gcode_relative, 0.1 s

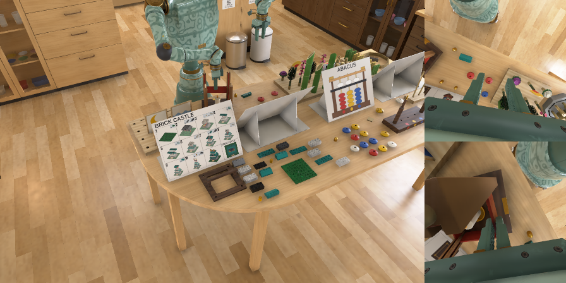R 404 -91 138, 8 -6 -99, -83 55 -10, 6. L 376 278 330, 0 0 -100, 1 100 0, 40. Base. Camera 1681 -1052 1209, -59 42 -69, 60 80 -2

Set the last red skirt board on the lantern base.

T1 G91 G1 X-0.4 Y0.7 Z-11.1 A0.1 B-0.2 C0.0 S20.9
